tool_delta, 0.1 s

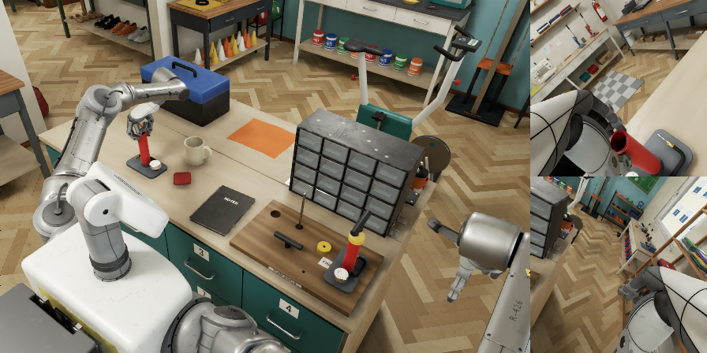R 456 663 495, -1 100 0, 81 1 59, 104, tips 9 -10 133, 25 112 135, 7 113 135, -11 113 131. L -418 870 1266, 0 100 0, 81 0 59, 27, tips 15 -30 133, 25 -75 135, 6 -72 134, -11 -44 67. Base. Camera 1026, 4 64 77, 100 -6 0

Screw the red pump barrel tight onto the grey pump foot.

R499500500 L500499500500500530485t502474491i498516496m500510496r500500497 B500500500
